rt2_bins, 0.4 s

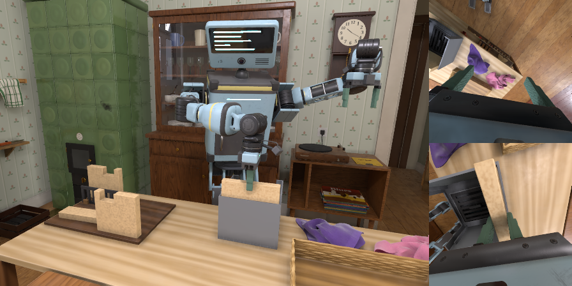R 596 -67 212, 1 0 -100, 92 -38 1, 28. L 438 397 475, 0 0 -100, 0 100 0, 110. Base. Camera 1394 -277 543, -97 10 -22, 10 99 2

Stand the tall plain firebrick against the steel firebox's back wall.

0 128 128 106 128 130 128 255 128 128 128 128 128 128 0 128 128 128
